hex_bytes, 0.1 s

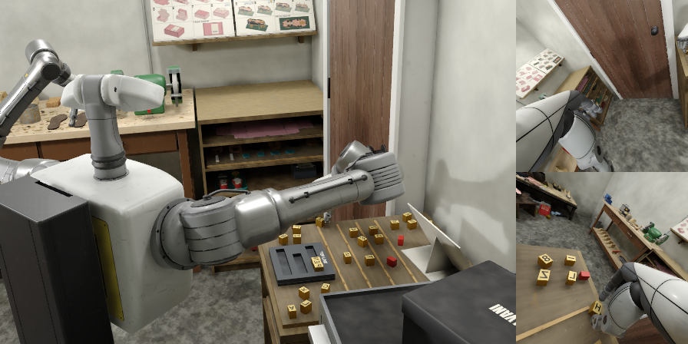R 146 777 1476, 0 100 0, -74 0 68, 15, tips 15 29 134, 17 72 135, 7 46 80, -11 43 71. L -528 486 1617, 0 100 0, -64 0 -77, 104, tips 9 10 133, 25 -112 135, 6 -113 135, -11 -113 131. Camera 823, -2 39 92, 100 5 0

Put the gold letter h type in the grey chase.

7FE802817800800800DFE80481C800800800800800800800800800800800800800800800800000800800800800800800800800800800800800
